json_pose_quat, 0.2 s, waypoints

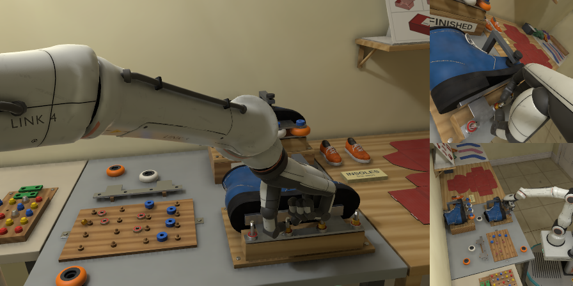R 505 -249 74, 0 0 -100, 74 -67 0, 10, tips 24 44 155, 25 88 157, 9 63 97, -14 58 87, -31 56 78. Base. Camera -110 -239 516, 90 20 -38, 19 -98 -5
{"arm": {"position": [0.505, -0.249, 0.074], "rotation": [0.002, 0.914, 0.405, 0.000], "gripper": 0.010, "thumb": [0.024, 0.044, 0.155], "index": [0.025, 0.088, 0.157], "middle": [0.009, 0.063, 0.097], "ring": [-0.014, 0.058, 0.087], "little": [-0.031, 0.056, 0.078]}, "base": [0.000, 0.000, 0.000]}

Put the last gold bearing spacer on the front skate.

{"arm": {"position": [0.506, -0.249, 0.075], "rotation": [0.003, 0.913, 0.408, -0.002], "gripper": 0.009, "thumb": [0.024, 0.044, 0.154], "middle": [0.009, 0.062, 0.104], "ring": [-0.014, 0.058, 0.090], "little": [-0.030, 0.055, 0.084]}, "base": [0.000, 0.001, 0.000]}
